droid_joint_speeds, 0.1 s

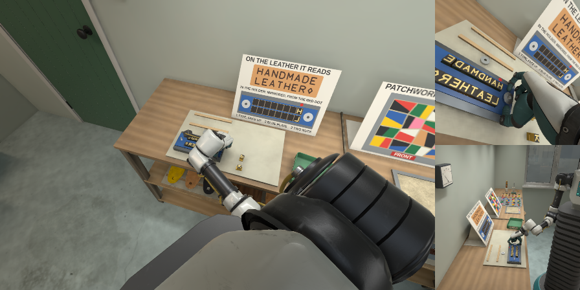R joints 1 4 91 -29 -76 66, 412 -345 33, 0 0 -100, 47 -88 0, 21, tips 14 22 107, 23 70 108, 6 45 62, -10 42 56, -22 41 51. Torso joints 447. Base. Head -38 55. Camera 47 -48 740, 45 -36 -82, -62 -78 0

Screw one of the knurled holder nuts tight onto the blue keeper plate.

[-0.16, 0.16, 0.19, 0.37, 0.36, -0.61, 0.78, 0.000, 0.000, 0.000, 0.000, 0.000, 0.000, 0.000, 0.000, 0.000, 0.000, 0.000, 0.000, 0.000, 0.000, 0.000, 0.000, 0.000, 0.000, 0.00, 0.00, 0.00]
